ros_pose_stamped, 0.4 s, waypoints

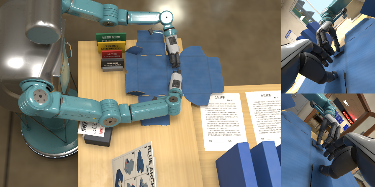R 659 3 33, 13 46 -88, 21 85 48, 25, tips 15 28 123, 21 69 126, 4 68 125. L 656 97 34, 15 -45 -88, -26 84 -47, 26, tips 15 -28 124, 21 -69 126, 4 -69 125. Base. Camera 400 -711 1453, 6 41 -91, 100 -1 6
right_pose: {position: {x: 0.6585, y: 0.0030, z: 0.0333}, orientation: {x: 0.120, y: 0.962, z: 0.243, w: 0.036}}
right_gripper: {position: 0.0250}
right_thumb: {thumb_x: 0.0151, thumb_y: 0.0284, thumb_z: 0.1233}
right_index: {index_x: 0.0209, index_y: 0.0687, index_z: 0.1257}
right_middle: {middle_x: 0.0044, middle_y: 0.0681, middle_z: 0.1255}
left_pose: {position: {x: 0.6559, y: 0.0968, z: 0.0344}, orientation: {x: -0.146, y: 0.959, z: -0.240, w: 0.041}}
left_gripper: {position: 0.0256}
left_thumb: {thumb_x: 0.0153, thumb_y: -0.0281, thumb_z: 0.1244}
left_index: {index_x: 0.0214, index_y: -0.0687, index_z: 0.1258}
left_middle: {middle_x: 0.0043, middle_y: -0.0686, middle_z: 0.1253}
base: {forward: 0.0000, left: 0.0000, turn_left: 0.000}

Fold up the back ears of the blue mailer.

right_pose: {position: {x: 0.6586, y: 0.0018, z: 0.0361}, orientation: {x: 0.122, y: 0.965, z: 0.232, w: 0.029}}
right_gripper: {position: 0.0302}
right_thumb: {thumb_x: 0.0162, thumb_y: 0.0227, thumb_z: 0.1253}
right_index: {index_x: 0.0209, index_y: 0.0689, index_z: 0.1251}
right_middle: {middle_x: 0.0036, middle_y: 0.0683, middle_z: 0.1251}
left_pose: {position: {x: 0.6558, y: 0.0976, z: 0.0357}, orientation: {x: -0.147, y: 0.961, z: -0.230, w: 0.037}}
left_gripper: {position: 0.0314}
left_thumb: {thumb_x: 0.0153, thumb_y: -0.0218, thumb_z: 0.1248}
left_index: {index_x: 0.0214, index_y: -0.0681, index_z: 0.1258}
base: {forward: 0.0002, left: 0.0000, turn_left: 0.000}
